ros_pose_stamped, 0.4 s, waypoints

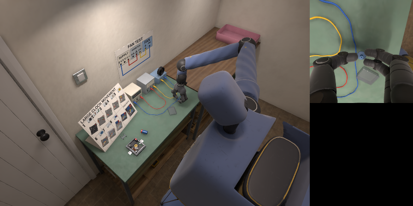R 580 -483 41, 0 0 -100, -100 8 0, 14, tips 0 -20 159, 15 17 160, -15 17 160. Base. Camera 2 434 1233, 44 -48 -76, -74 -68 -1
pose: {position: {x: 0.5796, y: -0.4828, z: 0.0406}, orientation: {x: -0.678, y: 0.735, z: -0.001, w: 0.000}}
gripper: {position: 0.0144}
thumb: {thumb_x: 0.0000, thumb_y: -0.0202, thumb_z: 0.1586}
index: {index_x: 0.0152, index_y: 0.0168, index_z: 0.1598}
middle: {middle_x: -0.0152, middle_y: 0.0165, middle_z: 0.1602}
base: {forward: 0.0000, left: 0.0000, turn_left: 0.000}

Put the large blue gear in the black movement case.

pose: {position: {x: 0.5648, y: -0.3266, z: 0.0611}, orientation: {x: -0.678, y: 0.735, z: 0.006, w: 0.009}}
gripper: {position: 0.0000}
thumb: {thumb_x: 0.0000, thumb_y: -0.0177, thumb_z: 0.1574}
index: {index_x: 0.0152, index_y: 0.0145, index_z: 0.1589}
middle: {middle_x: -0.0152, middle_y: 0.0146, middle_z: 0.1595}
base: {forward: 0.0000, left: -0.0001, turn_left: 0.000}
